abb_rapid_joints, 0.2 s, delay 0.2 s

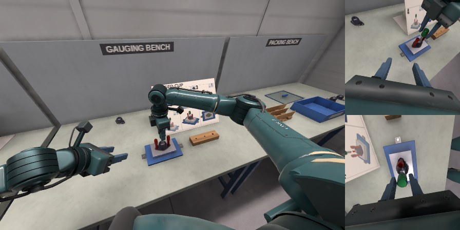R joints 80 28 -80 92 81 -95 -31, 487 -103 976, 1 0 -100, -100 -6 -1, 34. L joints 67 55 -76 136 -131 59 41, 415 80 1016, 52 -50 -70, -70 -72 -1, 56. Torso joints 431. Base. Camera 112 -28 1373, 76 -26 -60, -32 -95 0
T_ROB_R: MoveAbsJ [79.8,28.1,-79.9,91.5,80.8,-95.3,-31.0], vmax, fine, tool0;
T_ROB_R: g_MoveTo 33.8;
T_ROB_L: MoveAbsJ [67.4,55.2,-76.3,136.1,-131.1,58.9,41.2], vmax, fine, tool0;
T_ROB_L: g_MoveTo 56.3;
Set_torso [430.6];
Set_base [0.0,0.0,0.0];

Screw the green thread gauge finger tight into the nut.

T_ROB_R: MoveAbsJ [80.9,28.6,-81.5,92.0,81.7,-93.9,-82.4], vmax, fine, tool0;
Set_base [-0.1,0.0,0.0];
